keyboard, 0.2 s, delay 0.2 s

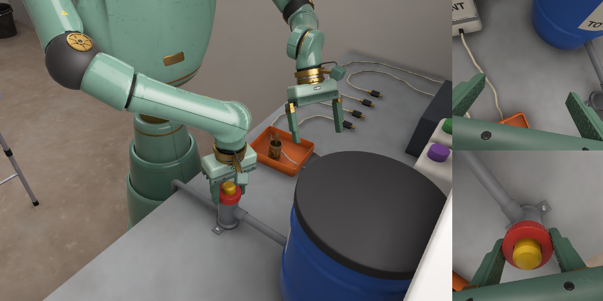R 12 613 545, 0 100 0, -88 0 -47, 57. L 228 524 663, 19 83 -52, -93 -1 -36, 110. Base. Camera 714, 1 66 75, 100 -1 0

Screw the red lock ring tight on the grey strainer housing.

R> e24 x11
